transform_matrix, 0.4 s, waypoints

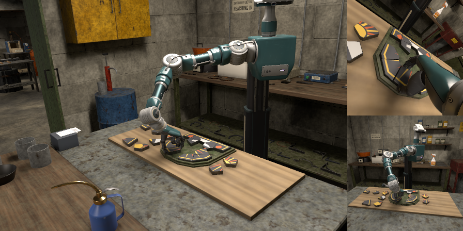R 297 -536 49, 0 0 -100, -45 89 0, 58, tips 15 13 125, 24 85 125, 7 86 125, -10 42 56, -22 42 50. Base. Camera 1536 -539 636, -95 2 -32, 4 100 -6
matrix: -0.892 -0.452 0.002 0.297 -0.452 0.892 -0.002 -0.536 -0.001 -0.003 -1.000 0.049; gripper: 0.058; thumb: 0.015 0.013 0.125; index: 0.024 0.085 0.125; middle: 0.007 0.086 0.125; ring: -0.010 0.042 0.056; little: -0.022 0.042 0.050
base: 0.000 0.000 0.000

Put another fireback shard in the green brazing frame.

matrix: -0.892 -0.452 0.002 0.298 -0.452 0.892 -0.002 -0.536 -0.001 -0.002 -1.000 0.050; gripper: 0.066; thumb: 0.015 0.007 0.125; index: 0.024 0.090 0.125; middle: 0.007 0.091 0.125; ring: -0.011 0.042 0.056; little: -0.021 0.041 0.051
